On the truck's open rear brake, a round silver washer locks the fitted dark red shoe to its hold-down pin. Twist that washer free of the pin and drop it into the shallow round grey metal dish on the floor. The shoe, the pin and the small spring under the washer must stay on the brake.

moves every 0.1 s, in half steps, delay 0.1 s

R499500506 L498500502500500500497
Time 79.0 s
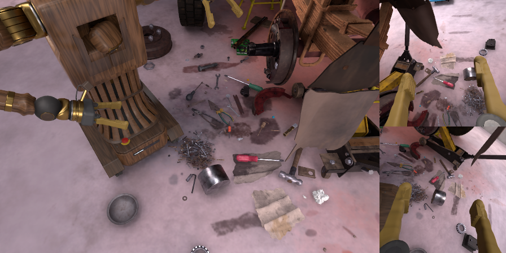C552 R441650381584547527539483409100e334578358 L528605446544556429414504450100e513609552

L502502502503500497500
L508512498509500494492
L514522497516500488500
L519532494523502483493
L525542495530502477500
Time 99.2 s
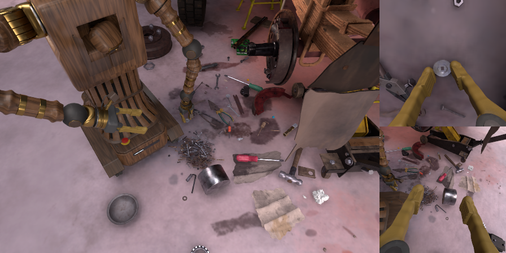C552 R455661382579553530533505406064e354581354 L489793492500600500419500441027e497663495

L501466504
L498460502
L498462502
L498468502
L498478502
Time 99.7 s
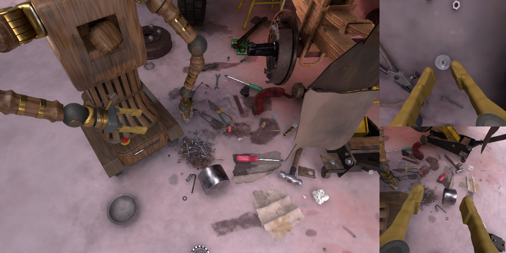C552 R455661382579553530533505406064e354581354 L489787492500600500419500441027e504658495

hold
hold
L498498502
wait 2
L498508502500500500508
L500518502
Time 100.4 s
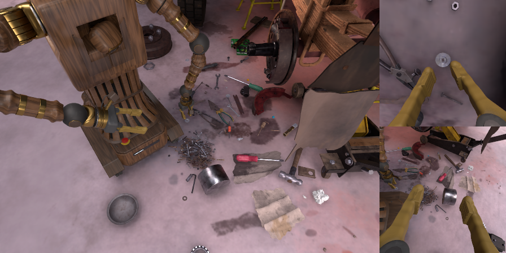C552 R454661382579553530533505406064e354581354 L490786492500600500419500441030e505657495

L498530500
L498536500
L498534500
L498530502
L500522502
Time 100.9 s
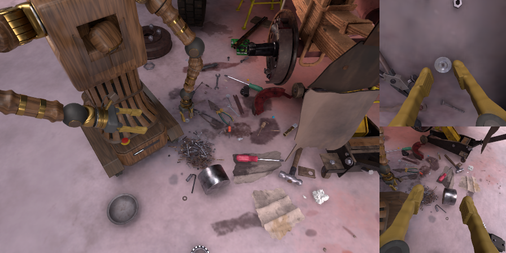C552 R454661382579553530533505406064e354581354 L489792492500600500419500441035e499662495

L500516500
L498510502
L498506502
hold
L498506502500500500490
R500500510 L498506502500500500490
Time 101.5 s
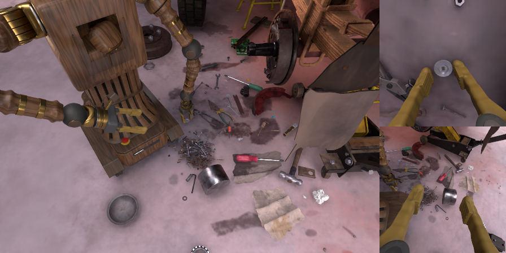C552 R454661382579553530533505406064e354581354 L490794492500600500419500441035e497664495

L498506502500500500490
L501506504500500500493
hold
hold
hold
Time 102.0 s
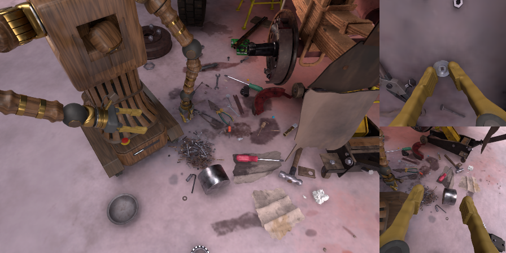C552 R454661382579553530533505406064e354581354 L489794491500600500419500441020e497664495

hold
L501500504
L498494502
L498492500
L496492499502500500508
L496494499
L495498497500500500500
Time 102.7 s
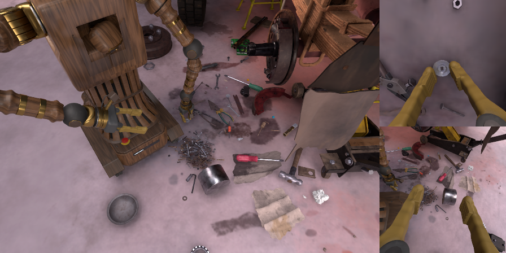C552 R455661382579553530533505406064e354581354 L489793491500600500419500441028e498663494

hold
hold
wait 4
L497498503
hold
hold
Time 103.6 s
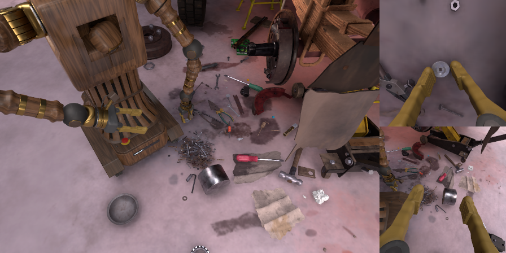C552 R455661382579553530533505406064e354581354 L489793491500600500419500441028e498663494

hold
L497500505
L497502505
L497504503
L498504502
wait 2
